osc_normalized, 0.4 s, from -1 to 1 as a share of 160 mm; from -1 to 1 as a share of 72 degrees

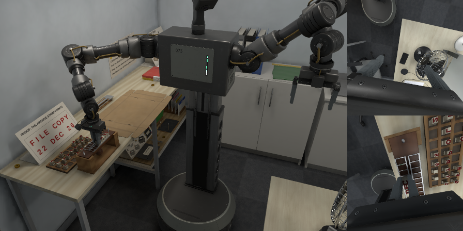R 434 -395 126, 0 0 -100, 4 -100 0, 15. L 354 524 502, 0 0 -100, 0 100 0, 110. Base. Camera 1315 448 976, -77 -36 -52, -41 91 -2

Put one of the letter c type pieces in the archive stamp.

[-0.002, 0.004, -0.038, 0.000, 0.000, 0.000, 0.86, 0.000, 0.000, 0.000, 0.000, 0.000, 0.000, -1.00, 0.000, 0.000, 0.000]
